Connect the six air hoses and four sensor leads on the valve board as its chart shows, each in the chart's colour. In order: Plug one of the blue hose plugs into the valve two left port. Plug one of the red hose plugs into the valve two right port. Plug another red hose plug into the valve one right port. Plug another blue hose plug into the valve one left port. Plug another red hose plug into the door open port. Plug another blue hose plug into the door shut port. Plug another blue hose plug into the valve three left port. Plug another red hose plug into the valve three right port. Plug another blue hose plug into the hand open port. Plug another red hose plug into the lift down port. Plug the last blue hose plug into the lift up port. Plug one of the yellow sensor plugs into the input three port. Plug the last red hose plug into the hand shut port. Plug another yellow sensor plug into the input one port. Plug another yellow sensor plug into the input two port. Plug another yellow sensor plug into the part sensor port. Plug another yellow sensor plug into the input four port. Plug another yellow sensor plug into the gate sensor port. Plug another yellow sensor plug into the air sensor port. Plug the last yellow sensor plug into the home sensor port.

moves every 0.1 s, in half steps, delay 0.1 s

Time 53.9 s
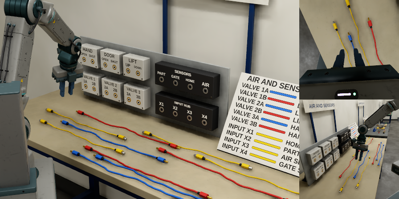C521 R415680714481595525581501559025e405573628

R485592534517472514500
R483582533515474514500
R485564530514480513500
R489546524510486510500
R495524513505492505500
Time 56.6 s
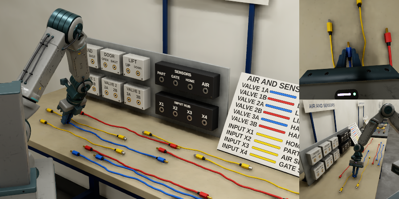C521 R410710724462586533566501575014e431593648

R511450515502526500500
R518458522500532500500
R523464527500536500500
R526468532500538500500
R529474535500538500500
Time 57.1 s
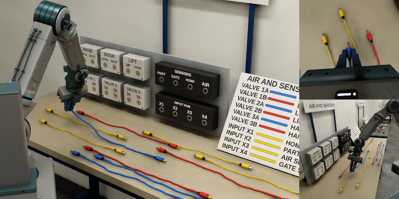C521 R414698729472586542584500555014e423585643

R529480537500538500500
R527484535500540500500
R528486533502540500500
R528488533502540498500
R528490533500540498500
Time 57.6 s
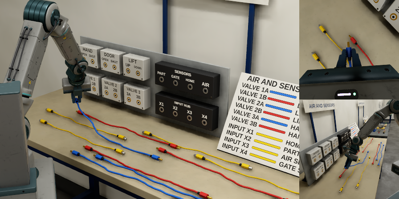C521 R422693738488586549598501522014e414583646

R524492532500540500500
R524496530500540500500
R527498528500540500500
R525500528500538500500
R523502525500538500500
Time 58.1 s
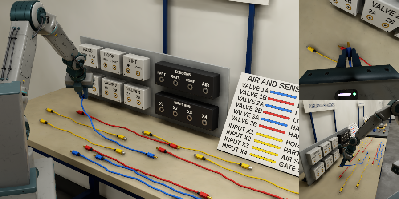C521 R429692746507587549599500486014e402585653

R522502523500536498500
R518502520500532498500
R517504516500530500500
R515504516502528500500
R515506516502528500500
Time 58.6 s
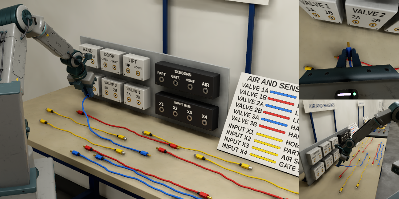C521 R434693752521587545590500457014e388591661

R513508515500528500500
R513508515500526500500
R515508516500524498500
R522514521500516498500
R525520528
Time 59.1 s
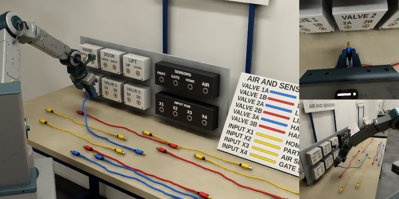C521 R438695756532586539578500437014e378599669

R520514521
hold
hold
hold
R506502510497500503500
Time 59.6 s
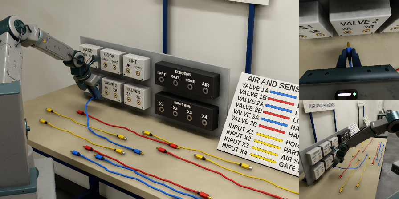C521 R441698759533586539577500436014e379603673

R511502517495500505500
R514502519
R515500517498500502500
R513498517
R515500517
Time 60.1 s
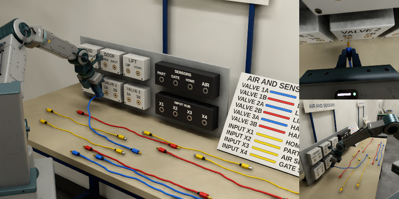C521 R444698763530588536577500436014e383607676

R513500515
R513500515
R513500517
R514500519
R516500520
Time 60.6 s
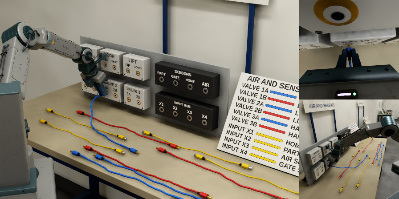C521 R447698767530589535577500436014e385610678

R518500522
R516500522
R509500514
R507498508
R502498502
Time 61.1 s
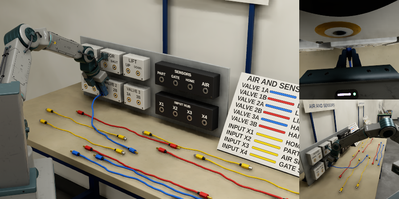C521 R448698768529589535577500436014e387613680

R498498498
R497498497
R497498497
hold
hold
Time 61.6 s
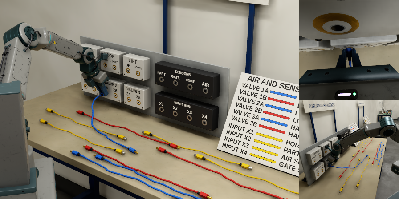C521 R448698768530588536577500436014e386611679

R500498500
hold
hold
hold
R498498500500500500511
hold
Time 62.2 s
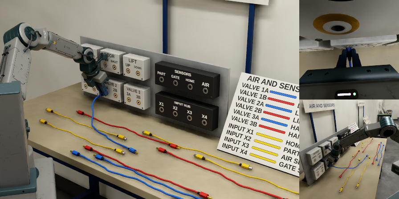C521 R448698768530588536577500436015e386611679

hold
R500502498
R498494491
R484474478
R472456461500496500500
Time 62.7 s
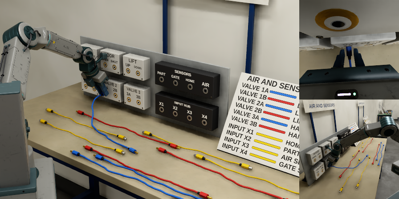C521 R447697767530588536577500436025e386611678

R469456446500488500500
R477468434500476500500
R490482424500468500500
R495492417500462500500
R498502414500460500500
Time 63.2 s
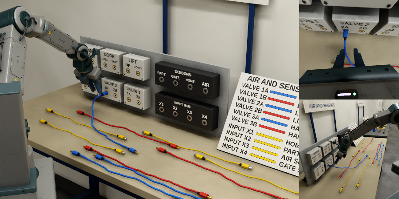C521 R441689751523588542587500452025e387593664

R500506412500460500500
R500506412500460500500
R500506412500460500500
R500508412500460500500
R502508413498460500500
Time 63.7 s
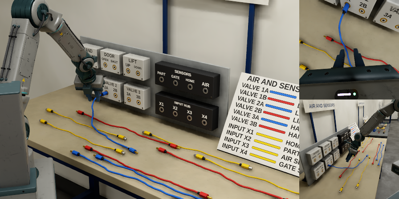C521 R441690728507587548599500486025e406580643

R500508412498460500500e542484439
R500508412500460500500e533488444
R500508412500458502500e525490448
R500508412500458502500
R500510412500458500500
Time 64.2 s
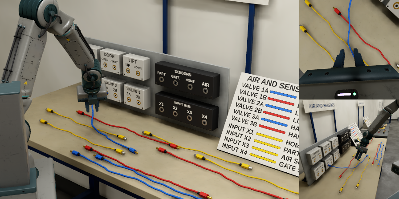C521 R441691704489587548597500523025e417576627

R501508410500460500500
R501508410500460502500
R501512410500460502500
R502516413498460500500
R502522416498460500500
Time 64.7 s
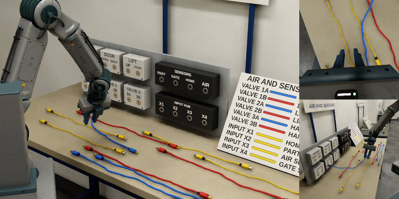C521 R441694681472586542583500556025e420574617

R501530429500464500500
R502534443500470502500
R501532459498476502500
R499524475498484500500
R498512489
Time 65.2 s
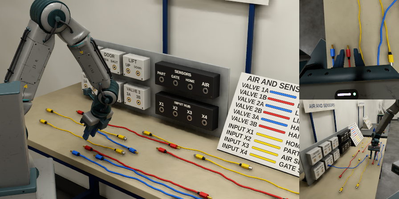C521 R441701666461586532564500577025e427576615

R499504496500498500500
hold
hold
R500520502
R500538502
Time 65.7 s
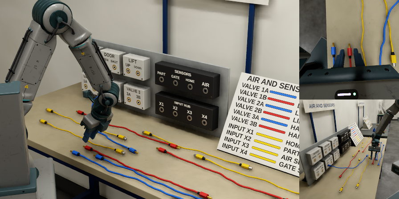C521 R441703665461586531562500578025e428577616

R502540502500502500500
R502532500
R498526500
R500524500
hold
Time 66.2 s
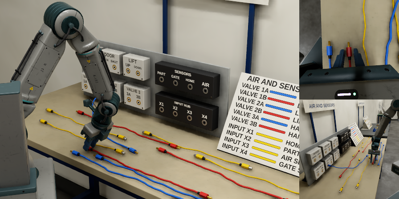C521 R441712665461586532563500578025e436582618

hold
hold
R500504500498500500475
hold
R502504502500500498500
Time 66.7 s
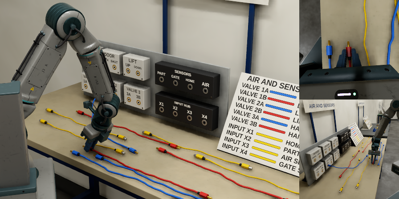C521 R441713665461587531563501578014e438583619

hold
hold
hold
R503474505500504500500
R502444511500508500500
R500428529500518498500
